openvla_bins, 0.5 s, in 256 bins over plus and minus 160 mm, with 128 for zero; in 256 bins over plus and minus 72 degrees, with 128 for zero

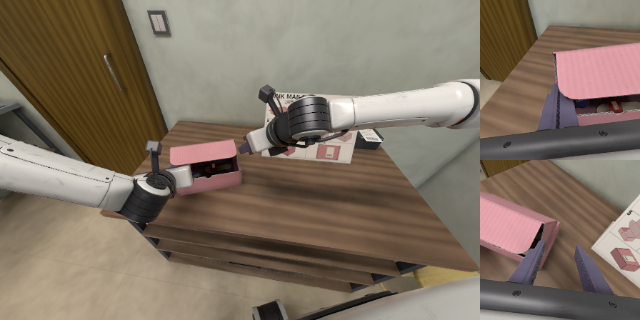R 35 -43 514, -31 10 95, 88 -35 32, 56. L -211 25 525, -20 -17 97, 97 -18 17, 2. Base. Head -14 43. Camera 1168, 0 -73 -68

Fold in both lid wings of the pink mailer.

91 86 116 101 107 72 111 128 128 128 128 128 128 5 128 128 128 128 128
